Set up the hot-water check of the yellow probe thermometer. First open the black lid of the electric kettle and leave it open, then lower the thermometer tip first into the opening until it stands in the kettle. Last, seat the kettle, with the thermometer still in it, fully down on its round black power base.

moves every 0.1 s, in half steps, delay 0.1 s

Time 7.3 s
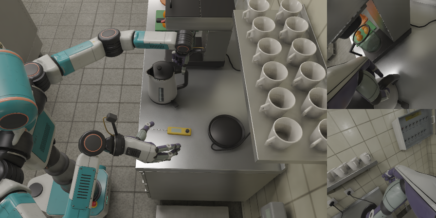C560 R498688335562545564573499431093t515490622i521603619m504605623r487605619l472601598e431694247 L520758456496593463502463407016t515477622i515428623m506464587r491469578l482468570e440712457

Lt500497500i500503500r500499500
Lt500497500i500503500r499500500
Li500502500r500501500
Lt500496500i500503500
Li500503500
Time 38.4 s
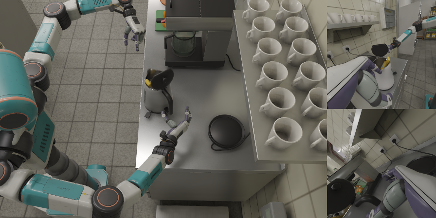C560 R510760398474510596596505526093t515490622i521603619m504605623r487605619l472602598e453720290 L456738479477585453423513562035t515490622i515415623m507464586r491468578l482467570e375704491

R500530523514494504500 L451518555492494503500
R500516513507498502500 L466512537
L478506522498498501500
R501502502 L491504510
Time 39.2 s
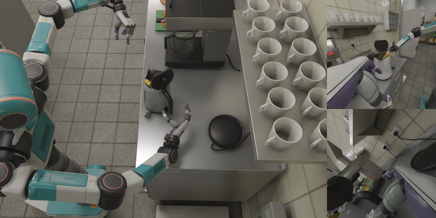C560 R511767404468497595595504532093t515490622i521603619m504605623r487605619l472602598e453729302 L445743492478582447419515557035t515490622i515415623m507464586r491468578l482467570e371703491

hold
R499498498
R499496498
hold
L498498501
hold
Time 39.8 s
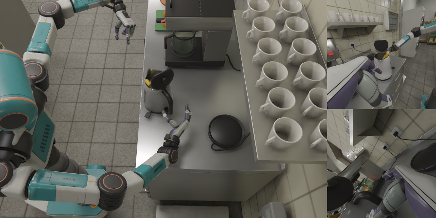C560 R511767404468498595595504532093t515490622i521603619m504605623r487605619l472602598e453729302 L445743492478582447419515557035t515490622i515415623m507464586r491468578l482467570e371703491

hold
Rt505503501i500502499
Rt531520502i501512494m500508498r500503499
Rt555550491i503526485m500517495r499511495l498504497
Rt553576471i505531477m500534483r497526484l495507495
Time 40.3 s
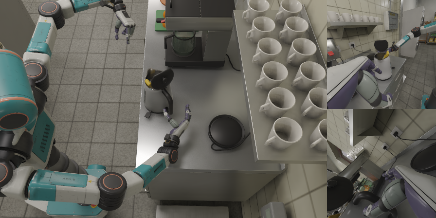C560 R511767404468498595595504532090t548510624i522617613m504613621r487610618l471603598e453729302 L445743492478582447419515557035t515490622i515415623m507464586r491468578l482467570e371703491

Rt519586455i504521483m500532481r496527480l491513489
Rt486568461m501520486r496523480l491513487
Ri501503497m501510491r498512487
Rt489511494i500499501m500504496r499505494
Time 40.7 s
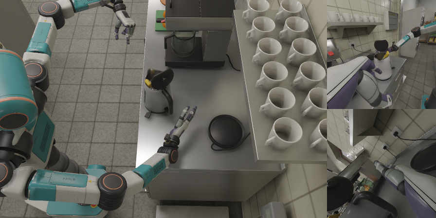C560 R511767404468497595595504532026t563600576i526637596m505645602r483640595l461617585e453729302 L445743492478582447419515557035t515490622i515415623m507464586r491468578l482467570e371703491

Rt496502500i499488509m500495504r500499500l500500499
Rt502498502i498469515m500475514r501485512l501494506
Rt501497503i498460512m500459516r502465518l503480512
Ri498466504m500461509r503455514l505469512
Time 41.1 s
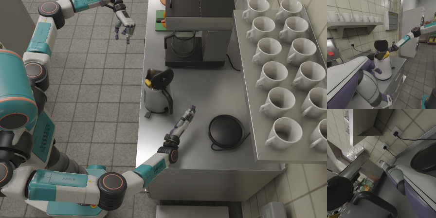C560 R511767404468498595595504532008t561600577i525616609m504630612r483632602l462614587e453729302 L445743492478582447419515557035t515490622i515415623m507464586r491468578l482467570e371703491

Rt501498501m500471501r502467506l505467506
Rt504497500i500492498r501483501
Rt503497501i500497499m500493499r501491499l501490499
Rl500496499
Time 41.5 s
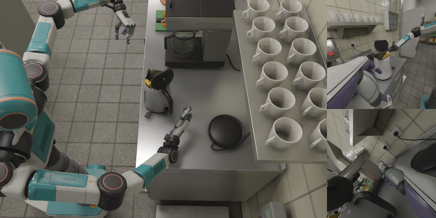C560 R511767404468498595595504532000t563597578i524589610m505594616r486592612l467579597e453729302 L445743492478582447419515557035t515490622i515415623m507464586r491468578l482467570e371703491

R494500506502498499500
R487498517502496499500r500499499l500499500
R478498533500494500500
R468496549500492500500
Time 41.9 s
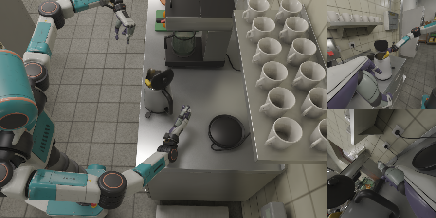C560 R509767406466497594594504534000t564596579i524589609m505593616r487587611l467576596e453729303 L445743492478582447419515557035t515490622i515415623m507464586r491468578l482467570e371703491

R461496558501490502500
R462498556501490502500
R467498545500490500500
R472498535
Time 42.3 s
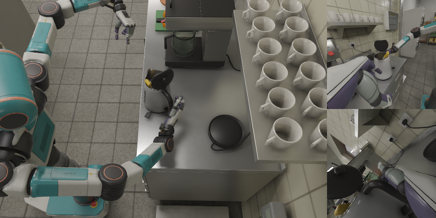C560 R501766418460496591591504541000t564596579i524589609m505593616r487587611l467576596e452730310 L445743492478582447419515557035t515490622i515415623m507464586r491468578l482467570e371703491

R479496526500496500500
R487498517
R494498508
hold
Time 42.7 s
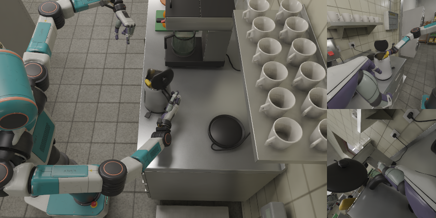C560 R497766423457496590590504543000t564596579i524589609m505593616r487587611l467576596e452730314 L445743492478582447419515557035t515490622i515415623m507464586r491468578l482467570e371703491

hold
Ri500494500m500494499r500494500
Ri499485497m500483497r501484497
Ri499485497m500483497r501484497
Ri499486496m500484495r501485495
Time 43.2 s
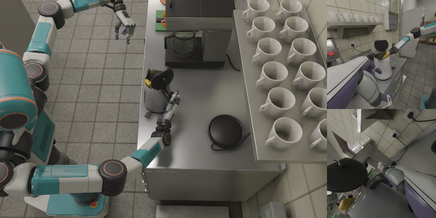C560 R497766423457496590590504543000t564596579i523582609m505586615r487580610l467576596e452730314 L445743492478582447419515557035t515490622i515415623m507464586r491468578l482467570e371703491

Ri499486494m500485493r501486494
Ri499487494m500486493r501487493
Ri500488493m500487492r501488492
Ri500489492m500488491r500489491
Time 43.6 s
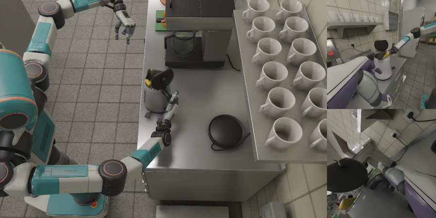C560 R497766423457496590590504543000t564596579i522563602m505564607r488560603l467576596e452730314 L445743492478582447419515557035t515490622i515415623m507464586r491468578l482467570e371703491

Ri500489490m500488489r500488490
Ri499488489m501487488r500488488
Ri500488488m500487486r501488487
Rm500492491r500492491l501496500
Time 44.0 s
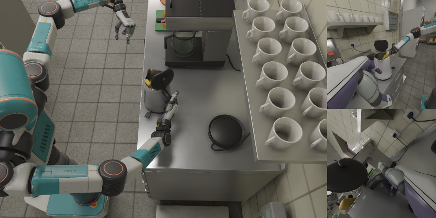C560 R497766423457496590590504543000t564596579i522548591m505549595r489545590l467576596e452730314 L445743492478582447419515557035t515490622i515415623m507464586r491468578l482467570e371703491

Ri500500499m500500499r501500500
Rt498501500i500500499m500500499r500500499l501495499
Rt496502500i500499498m500499498l501495499
Rt494503499i500499497m500499497l501495499
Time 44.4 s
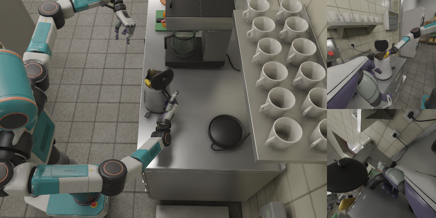C560 R497766423457496590590504543000t563596579i521543585m505542587r489539583l468572596e452730314 L445743492478582447419515557035t515490622i515415623m507464586r491468578l482467570e371703491

Rt494503499i500499497m500499496r500499497l501495499
Ri500499496m500499496r500499497l501495498
Rt497501499m500499496r500499497l501495498
R499498498500500500500i500498495m500498495r500499496l500496499
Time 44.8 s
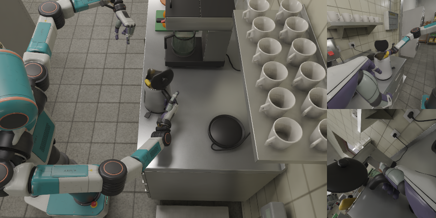C560 R497766423457496590590504543000t558599579i521542583m505540582r489538580l469565594e452730314 L445743492478582447419515557035t515490622i515415623m507464586r491468578l482467570e371703491

Rt501499500i500498495m500499495r500499496l500497499
Rt505498501i500498495m500499495r500499496l500498499
Rt507497502i500498495m500499495r500499496l501498499
Rt506497501m500499495r500499496l501498499
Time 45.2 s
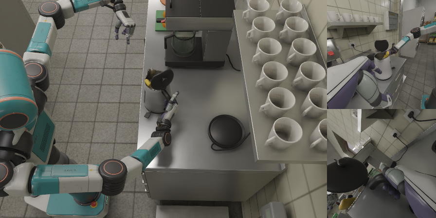C560 R497766423457497590590504543000t558598578i521541581m505539578r489537576l469562593e452730314 L445743492478582447419515557035t515490622i515415623m507464586r491468578l482467570e371703491

Ri500498495m500499495r500499496l500498499
Rm500499494r500499496l500498499
Ri500499495r500499496l500498499
Ri500499495m500499494r500499496l500498499
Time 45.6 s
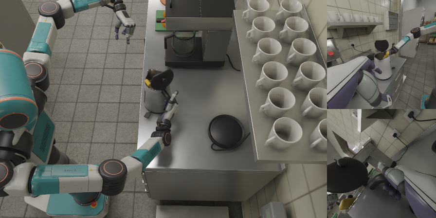C560 R497766423457497590590504543000t564595579i521539579m505536575r489535573l470560592e452730314 L445743492478582447419515557035t515490622i515415623m507464586r491468578l482467570e371703491

Rr500499496l500498499
Ri500499495m500500494r500500496l500498499
Rm500500494r500500496l500498499
Ri500499495r500500496l501498499
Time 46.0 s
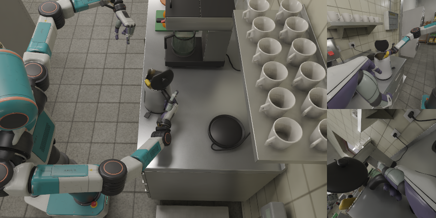C560 R497766424457497590590504543000t565595579i521539578m505534572r489533571l470558590e452730314 L445743492478582447419515557035t515490622i515415623m507464586r491468578l482467570e371703491

Rm500500494l501498499
R501494496r500500496
R501490496i500499495r500500496l500498499
R501482497m500500494r500500496l500498499
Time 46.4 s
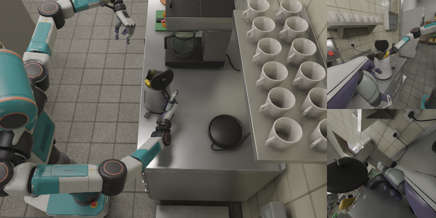C560 R497766423457497590590504543000t565595579i521539577m505533570r489533569l471555589e452730314 L445743492478582447419515557035t515490622i515415623m507464586r491468578l482467570e371703491

R499472498r500500496l500498499
R499462498503502501500r499500496l500498499
R499456498503504503500m500500494r499500496l500498498
R496454499504502505500t499501500r500500496
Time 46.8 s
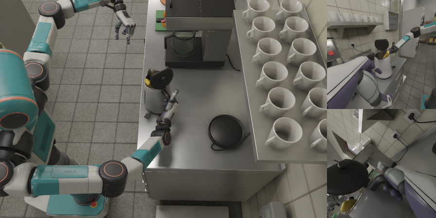C560 R497762423458497591591505542000t565595579i521538578m505532568r489531567l471553588e453727311 L445743492478582447419515557035t515490622i515415623m507464586r491468578l482467570e371703491

R496456499505502507500r500500496l500498498
R497460499506502506500i501499494r500500496
R497468499r500500496l501498498
R497480499506500504500r500500496
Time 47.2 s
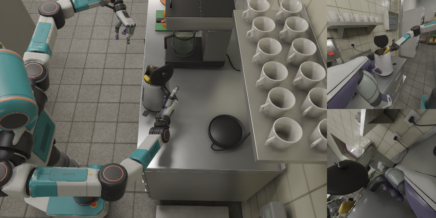C560 R497754423460495591591506541000t565595579i521538578m505531567r489530566l471551586e454724308 L445743492478582447419515557035t515490622i515415623m507464586r491468578l482467570e371703491

Ri500499494m500500494r500500496l500498498
Rr500500496
Rr500500496l500498498
Ri501499494r500500496
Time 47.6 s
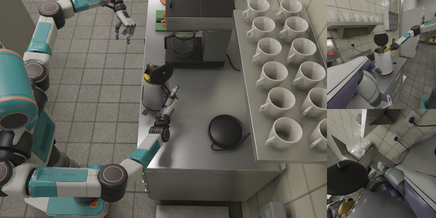C560 R497753423460494591591507541000t565595579i521538578m505531567r489530565l471549584e454723308 L445743492478582447419515557035t515490622i515415623m507464586r491468578l482467570e371703491

Rr500500496l501498498
Ri501499493r500500496
R496492499504500505500m501501494r500500496l500498498
Rr500500496
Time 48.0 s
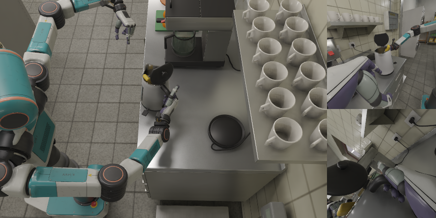C560 R497753423460494591591507541000t565595579i521537577m505531566r489529563l472547582e454724308 L445743492478582447419515557035t515490622i515415623m507464586r491468578l482467570e371703491

Rr500500496l500499498
Rr500500496l500499498
R497492499r500500496
R499492496505502502500l500499498
